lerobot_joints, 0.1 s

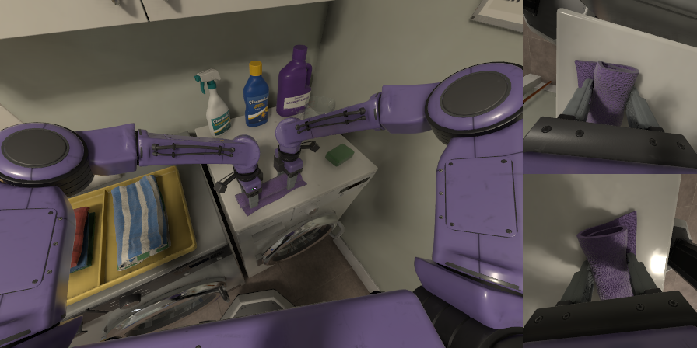R joints 127 20 34 97 -32 -65 -49, 507 -153 19, -5 -2 -100, -93 -35 6, 51. L joints 111 10 60 93 -44 -76 23, 454 -17 17, -5 -1 -100, 93 36 -5, 52. Torso joints 706. Base. Head -8 52. Camera 124 -11 565, 61 -9 -79, -14 -99 0
{"right_j1.pos": 126.6, "right_j2.pos": 19.9, "right_j3.pos": 34.0, "right_j4.pos": 96.6, "right_j5.pos": -32.1, "right_j6.pos": -64.5, "right_j7.pos": -48.9, "right_grip.pos": 55, "left_j1.pos": 110.7, "left_j2.pos": 9.7, "left_j3.pos": 59.9, "left_j4.pos": 92.7, "left_j5.pos": -43.9, "left_j6.pos": -76.1, "left_j7.pos": 23.4, "left_grip.pos": 55, "t1.pos": 706.1, "forward.pos": 0.0, "left.pos": 0.0, "turn_left.pos": 0.0, "pan.pos": -8.0, "tilt.pos": 52.1}

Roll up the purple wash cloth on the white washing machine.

{"right_j1.pos": 125.0, "right_j2.pos": 18.6, "right_j3.pos": 34.7, "right_j4.pos": 93.4, "right_j5.pos": -30.4, "right_j6.pos": -66.5, "right_j7.pos": -49.5, "right_grip.pos": 49, "left_j1.pos": 109.8, "left_j2.pos": 10.4, "left_j3.pos": 60.2, "left_j4.pos": 90.8, "left_j5.pos": -42.8, "left_j6.pos": -76.9, "left_j7.pos": 21.3, "left_grip.pos": 49, "t1.pos": 706.1, "forward.pos": 0.0, "left.pos": 0.0, "turn_left.pos": 0.0, "pan.pos": -7.9, "tilt.pos": 52.1}
